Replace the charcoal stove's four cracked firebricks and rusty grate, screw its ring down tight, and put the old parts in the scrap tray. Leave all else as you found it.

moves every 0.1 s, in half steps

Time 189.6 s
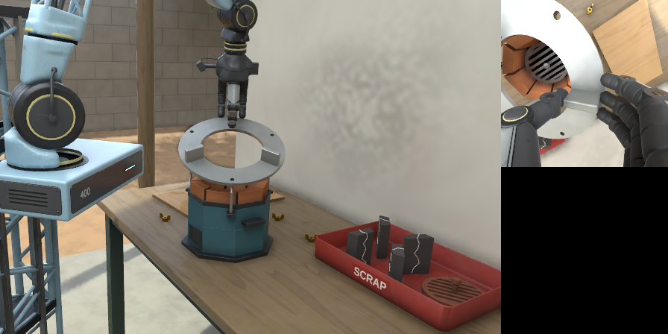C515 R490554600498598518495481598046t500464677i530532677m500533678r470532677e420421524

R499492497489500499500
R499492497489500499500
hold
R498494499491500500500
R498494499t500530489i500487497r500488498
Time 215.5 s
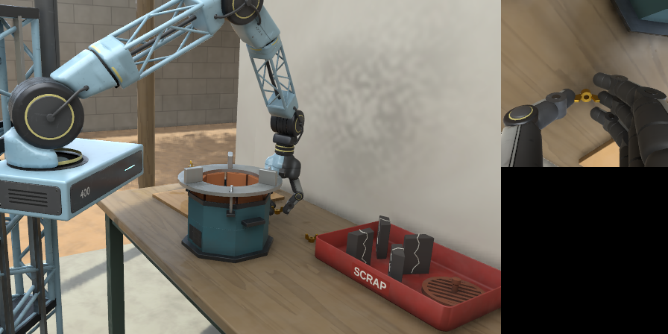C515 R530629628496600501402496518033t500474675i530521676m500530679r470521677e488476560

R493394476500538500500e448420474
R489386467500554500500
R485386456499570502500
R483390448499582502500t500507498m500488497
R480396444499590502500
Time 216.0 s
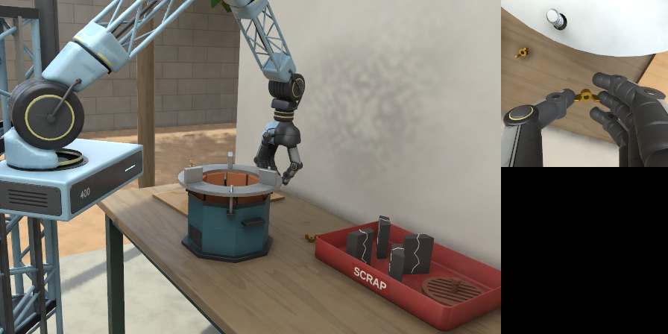C515 R527600618498600503424496565033t500474675i530520676m500530679r470520677e472454552

R477402442499596502500t500506499
R478418440499600502500i500501500r500501500
R479434438497600501500t500506499
R478452440497596501500t500505499m500490498e431456490
R479464446499588502500i500501501m500491498r500501500e440466493
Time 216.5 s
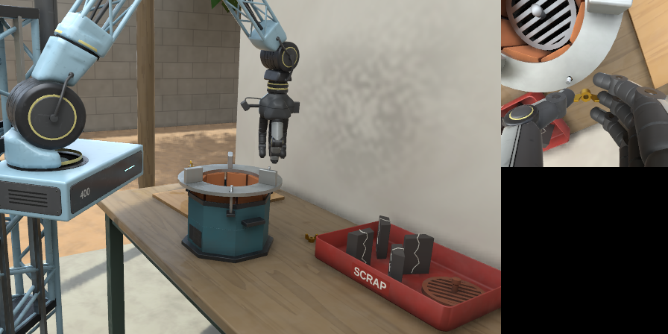C515 R521580603500600504503496600033t500473676i530521676m500530679r470521677e451437545

R483476459499568502500t500504499
R490486472499546502500i500501501m500492498
R496494486497522501500i500501500r500501500
Rt500503499
Rr500502500
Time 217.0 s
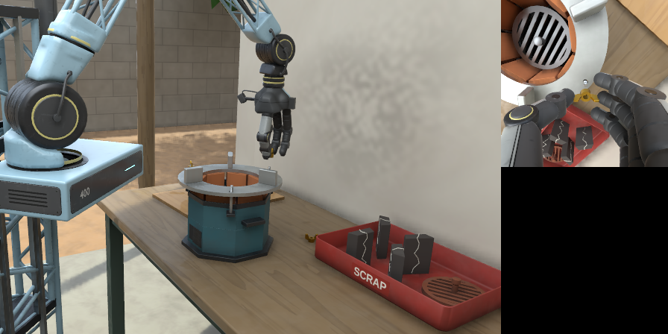C515 R518577596501600503539497592034t500473676i530522677m500530679r470522677e445434544

R500500500500500500500
R498502499t500505498m500490497r500500501
R496512500t500507498i500499500r500498500
R492522502t500508498i500498500m500489498
R494526503r500498499
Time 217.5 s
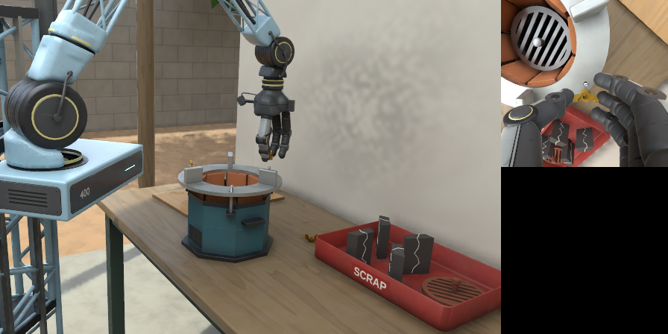C515 R518579596501600503539497592033t500473676i530522677m500529679r470522677e445434545

R497522501t500508498
R501516498t500506498m500491497
R504512497t500504499i500501500r500501501
R503508499t500503499i500502500m500492498r500502501
R503506499
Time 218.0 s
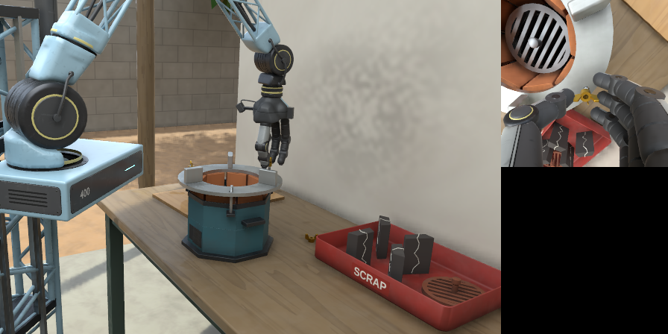C515 R518583596501600503539497592033t500473676i530521677m500529679r470522677e448436546

R501506498t500503499
R500506500t500504499m500491498
Rt500506499i500499500m500490498r500499500
Rt500507499
Rt500507498
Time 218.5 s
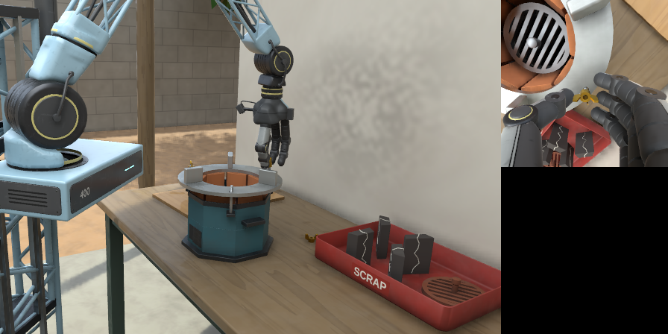C515 R518584597501600503539497592033t500472676i530522677m500529679r470522677e448436546

Rm500492498
Rt500505499i500501500r500501500
R500496500t500504499m500493498
R500488500t500503499
R497490501r500501500
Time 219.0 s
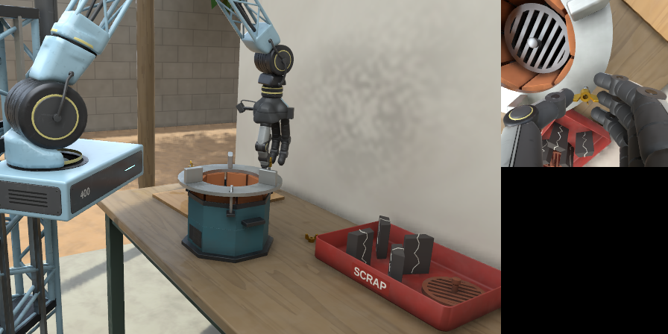C515 R518583597501600503539497592034t500472676i530522677m500529679r470523677e448436546

Rt500504499m500492498
R500504500t500506498i500499500m500491498r500499500
R503508499t500508498
R501508498
R500508500i500499500m500490498
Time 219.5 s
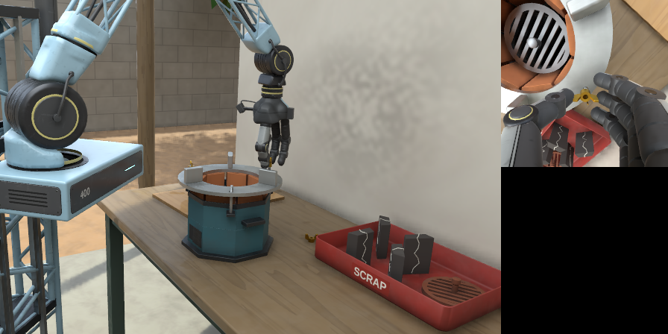C515 R518584597501600503539497592033t500472676i530521677m500529679r470522677e448436546

R500506500t500506499m500491498
R500506500t500505499i500501500m500492498
Rt500504499r500501500
R498502499t500503499m500493498
Rt500502499i500502500r500502500
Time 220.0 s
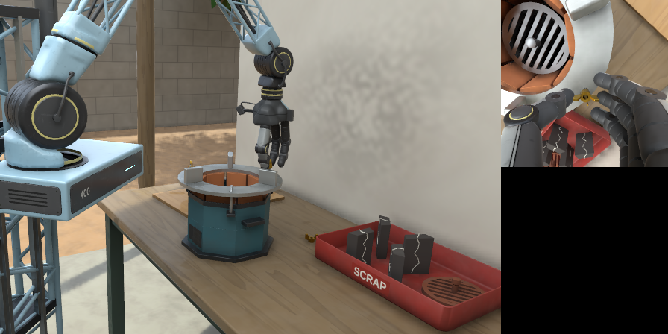C515 R518585597501600503539497592034t500472676i530522677m500529679r470522677e448436547

hold
Rt500504499i500501500
R499504497t500507498i500498500m500491498r500499500
R499508497t500510497i500497499m500489497r500497499
R500510500i500497499
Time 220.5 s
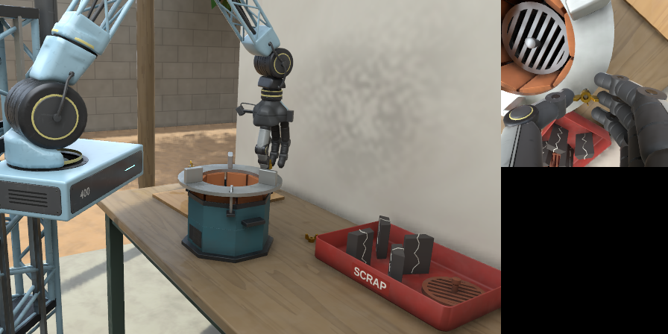C515 R518586597501600503539497592033t500473676i530522677m500529679r470523677e449437547

R500510500t500506498m500491498
Rt500501500i500501501m500497500r500501501
R498502499t500499500i500502501m500499500r500502501
Rt500498501i500503501m500500499r500503501
Rt500498500m500500499r500503500
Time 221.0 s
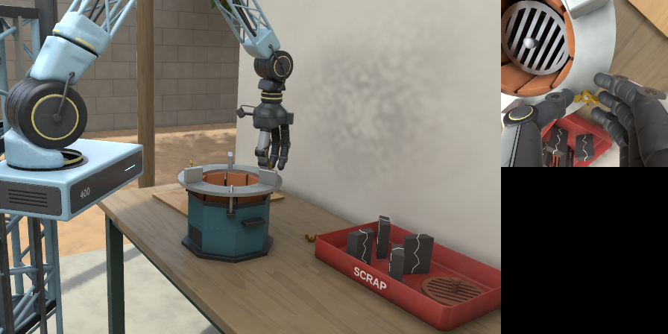C515 R518587597501600503539497592036t500472676i530522677m500531679r470523678e450437547

Rt500498500i500503500m500501500r500503500
Rt500496500i500504500m500502500r500504500
Rt500493500i500508500m500506500r500508500
Ri500508500m500505499
Rm500502499
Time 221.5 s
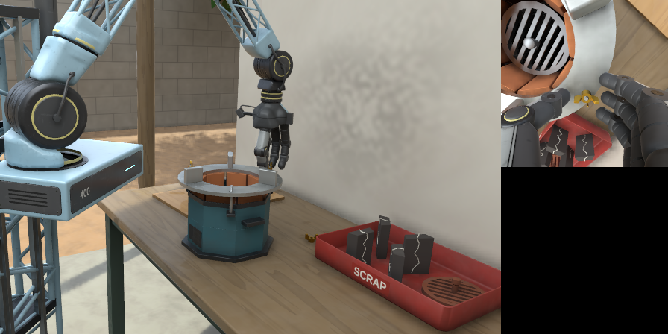C515 R518587597501600503539497592048t500465676i530531677m500536678r470531678e449437547

Rm500499500
Ri500502501m500497500
R504498500r500501500
R521492500
R538488502
R542490516
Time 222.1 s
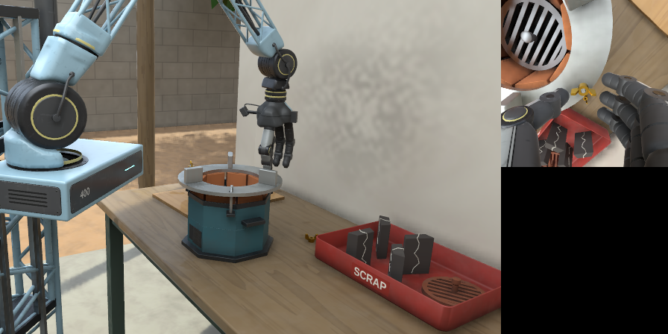C515 R522586597501600503539497592046t500464676i530534678m500534678r470533678e451438547

R529496527
R498500517500496500500
R469498499501492498500
R454498500501490498500
R455498516500490500500
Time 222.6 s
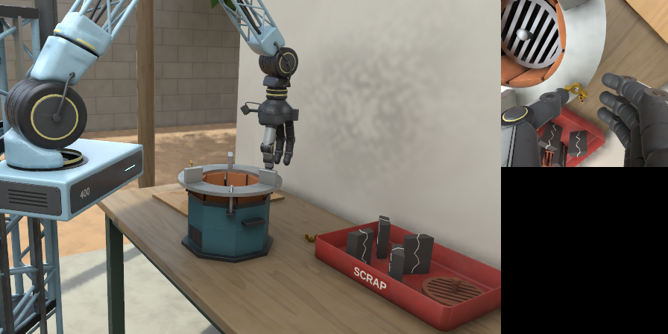C515 R520585600501600504535496594046t500464676i530534678m500534678r470533678e450438548

R469502536500490500500
R486500542500490500500
R504500543500490500500
R520500538500492500500t500503499e514516524
R533502523502492501500e520518518
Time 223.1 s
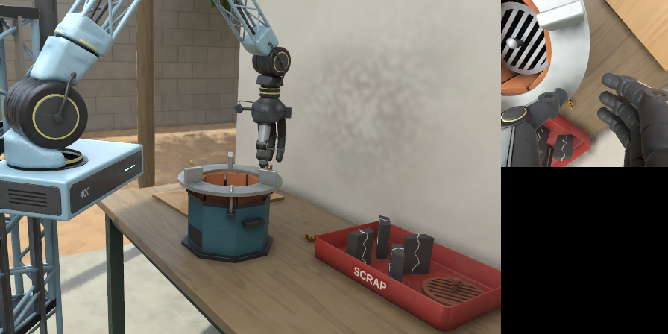C515 R518585609501600503526497596049t500462676i530534678m500534678r470533678e451439552

R540500506502490501500t500504499e525516504
R541500483500490500500t500504499
R533500468500490500500
R514500458500490500500
R496500452500490500500t500498501
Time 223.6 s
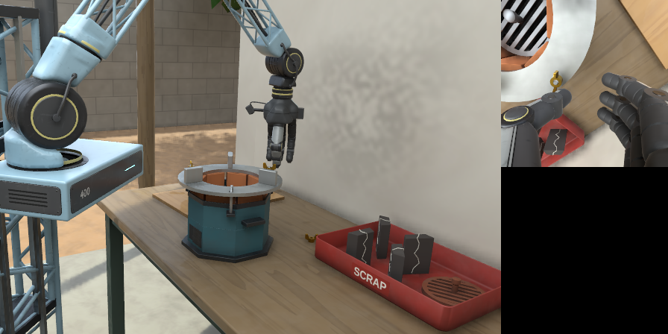C515 R525585606500600503518497598042t500469675i530534678m500534678r470533678e455441550

R476500460501490498500t500496501
R462502470500490500500t500495501
R453502490500490500500t500495501
R454500509500490500500t500495501
R462500527500490500500
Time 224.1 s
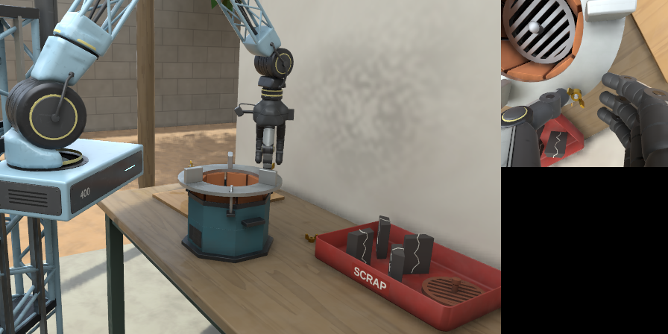C515 R518586600501600504509496599046t500465676i530534678m500534678r470533678e451437546

R476500539499490502500
R497500544499492502500
R515500540500492500500t500502500
R530500528501490498500t500503500
R541500513502490501500t500505500
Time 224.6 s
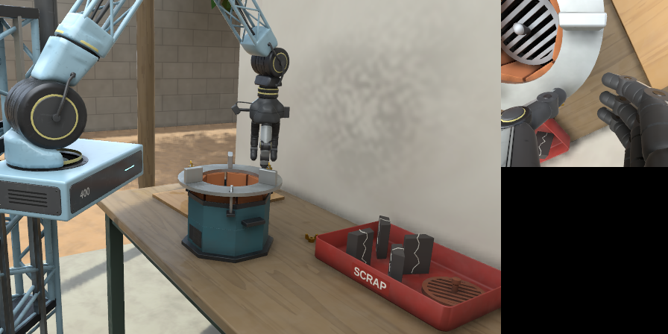C515 R516586610500600503500497600049t500461676i530534678m500534678r470533678e452440550

R548500492503490499500
R539502474500490500500t500503500
R520500459500488500500t500501500
R502502454500488500500t500499500
R483500456501490498500t500497500
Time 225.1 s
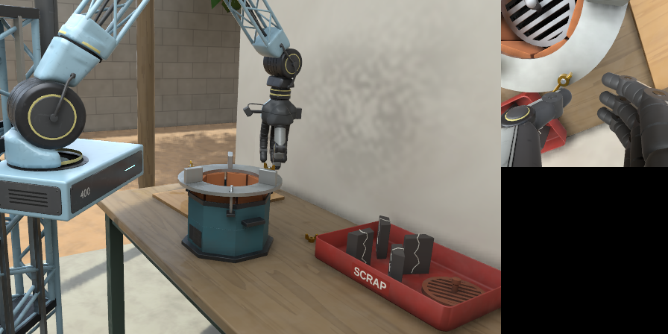C515 R523586605499600503491497599042t500468676i530534678m500534678r470533678e457441546

R466500466501490498500t500496500
R457500483500490500500t500496500
R453500499499492502500t500496500
R459500521500492500500e480494512
R469500536500490500500
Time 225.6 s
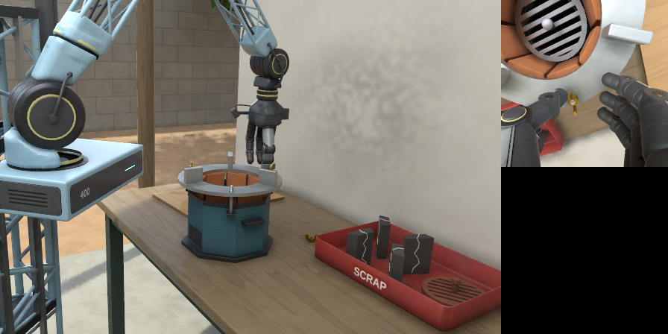C515 R513586602500600504482496598048t500462676i530534678m500534678r470533678e451437544

R491500543500490500500
R509500541500490500500
R526500532500490500500t500503500
R539500521500490500500t500504500
R545502497502490501500t500504500
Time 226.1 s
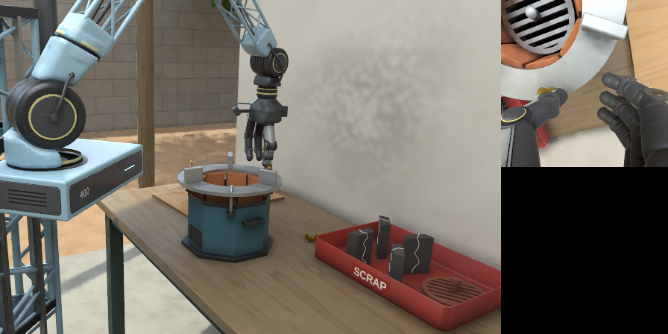C515 R515586611499600503473497596047t500463676i530534678m500534678r470533678e454440548

R541502479502490501500
R525500461500490500500t500501500
R511502454500490500500t500499500
R489500453501490498500t500497500
R477500458501490498500t500501501i500498500m500498500r500499501
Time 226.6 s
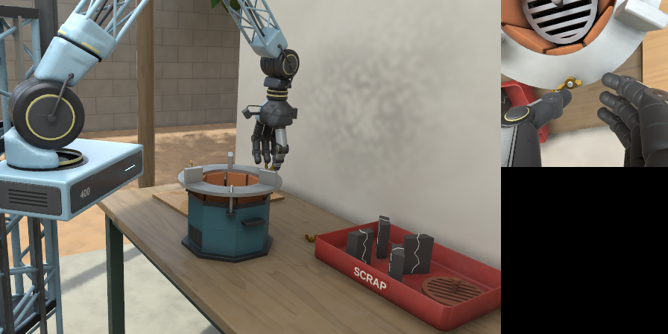C515 R520586603499600503465496594042t500468675i530534678m500534678r470533678e457440543

R479504472500484500500t500504501i500494500m500495500r500496501
R492506482499480502500t500508501i500491500m500491500r500492501
R502506488499478502500t500499500i500489500m500489500r500489500
R503502490500478500500i500494500m500495500r500494500
R505500491500486500500i500494500m500495500r500494500
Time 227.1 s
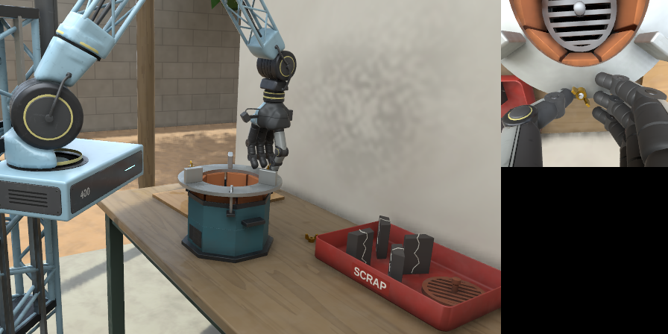C515 R518587598498600503451496587030t500471676i530524678m500524678r470525679e457439539

R505500491t500504499i500499499m500500499r500499499
R503500495t500509498i500498499m500498499r500497499
Rt500503500i500498500m500497500r500497500
Rt500504500r500498500
Rt500503501
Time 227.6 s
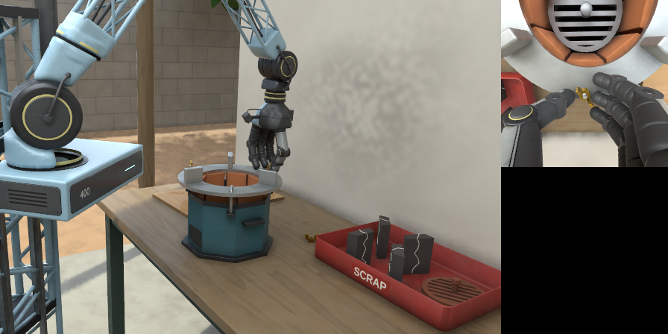C515 R519587597498600503447496585024t500473675i530520678m500520678r470520678e458439539

hold
R500500500500504500500t500499500r500499500
R500500500500522500500t500505498i500497499m500497499r500496499
R500500500500546500500t500501500i500500499m500500501r500499500
R498498499500572500500t500503500i500499500m500499500r500499500e477494526
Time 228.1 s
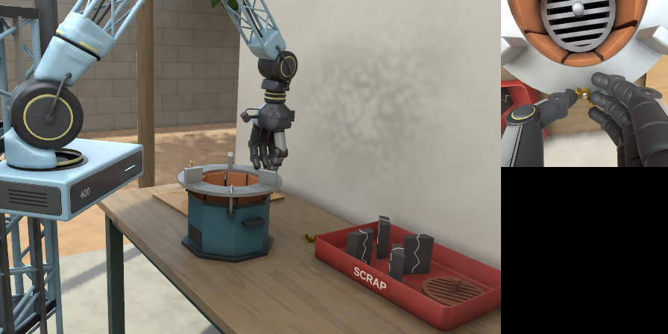C515 R519587597498600503462496592018t500477675i530518678m500519678r470518678e457438540

R498498499500588500500t500506498i500497499m500497499r500498499
R500500500500594500500t500508497i500495499m500494498r500497499
R501500498500596500500t500506498i500497499m500496498
R500498500498596499500i500498500m500496499
R500498500498594499500t500501500
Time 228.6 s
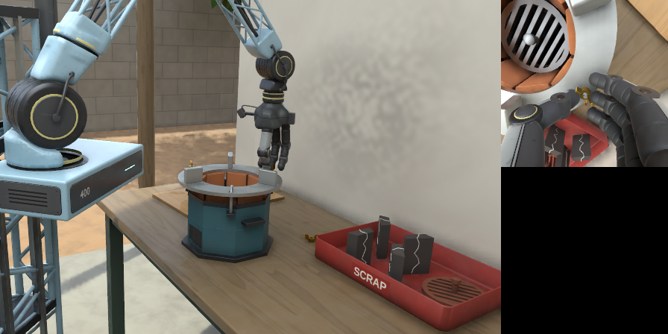C515 R519587597501600503543497590014t500481674i530515677m500519678r470515677e450437548

R500498500500594500500t500499501i500501501m500497500r500501501
R500498500501594498500t500499501e471502537
R500500500498592499500t500498501
R501500498498594499500i500501500m500498499r500501500
R501500498500596500500i500501500
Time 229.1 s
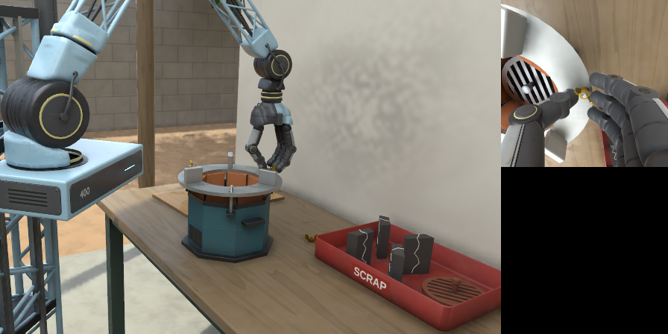C515 R519587597503600501596497527017t500478676i530515678m500519679r470516678e443438557

R501500498500590500500r500501500
R501500498498572499500i500501500m500498499
R501500498498548499500
hold
R501500498500508500500m500498499
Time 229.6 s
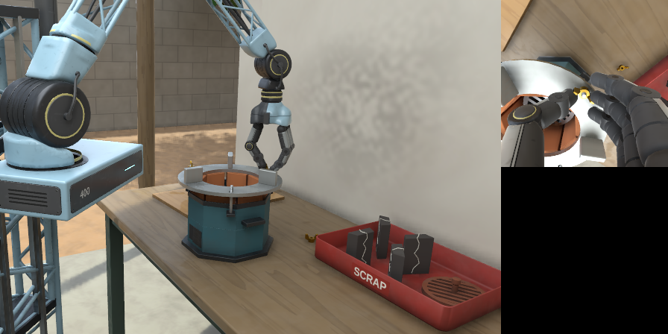C515 R519587597503600500597497474019t500477676i530517678m500519679r470517678e440439562

hold
hold
R501500498498484499500t500501500m500499500
R500498500498466499500t500501500m500499500
R498482499500470500500t500499500m500501500
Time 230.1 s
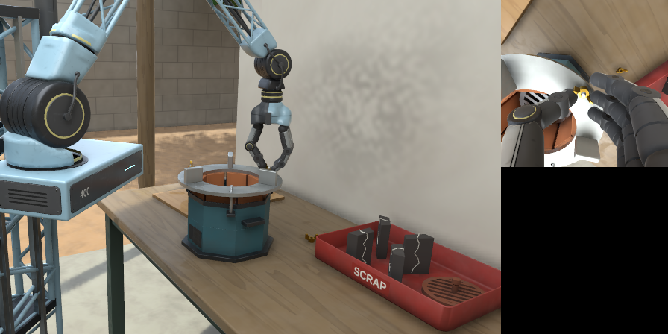C515 R519587597503600499599497486019t500477676i530517678m500519679r470517678e441439561

R501466498500484500500i500501500r500501500e485486485
R508458498500494500500t500498500i500502500m500502500r500502500
R523462495500496500500i500504500m500502500r500503500
R558474486500494500500t500496500i500507500m500505500r500506500
R585490478500490500500t500493500i500510500m500507499r500509500
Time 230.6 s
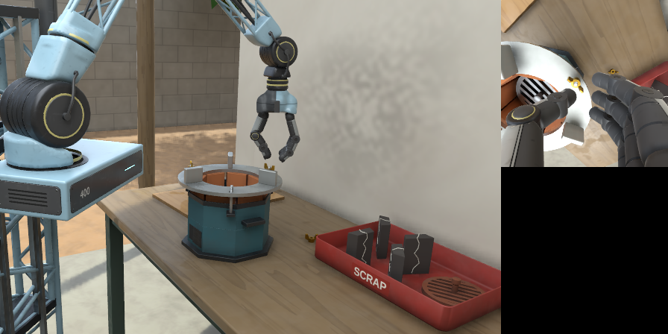C515 R524578595504600500600496496024t500475676i530520678m500522679r470520678e440437558

R592524477500488500500t500490500i500511501m500510500r500511501
R584554480500490500500t500489500i500511501m500510500r500512501
R570584484500492500500t500493500i500508500r500508500
R560606485501494498500
R548620487501494498500e576570528
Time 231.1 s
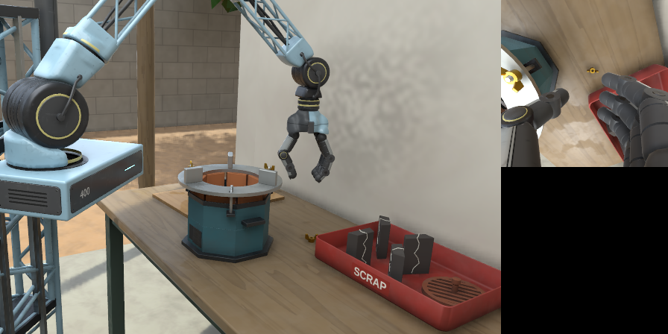C515 R545594590503600500600497504046t500464676i530534678m500534679r470534678e460450562

R535622490501496498500e570572527
R523622495501496498500e565570524
R518618496e560568519
R511594497e544556515
R504566497e529538509
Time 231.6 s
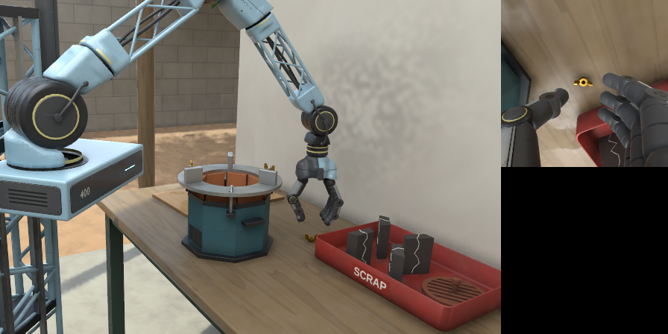C515 R552624589503600500600498507047t500463676i530535678m500534679r470534678e477468568

R498532499e513518505
Re504504500
hold
hold
R500500500
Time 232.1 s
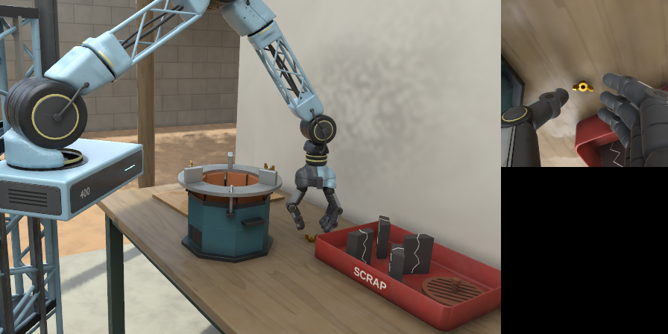C515 R552628589503600500600497507047t500463676i530535678m500534679r470534678e479470568

hold
hold
R502498501
hold
R500500500
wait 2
R496518498500502500500
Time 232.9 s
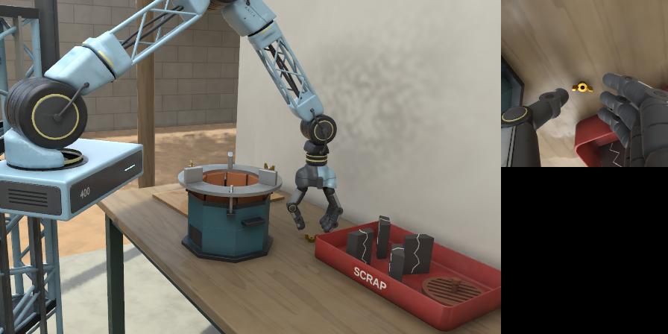C515 R552628589503600500600497507047t500463676i530535678m500534679r470534678e479471568

R495536497500506500500t500502500i500499500m500497500r500498500
R496542498t500506500i500495500m500494500r500495500
R498534499i500492500
R498520499t500506500i500495500m500494500r500495500
Rt500506500i500495500m500495500r500495500
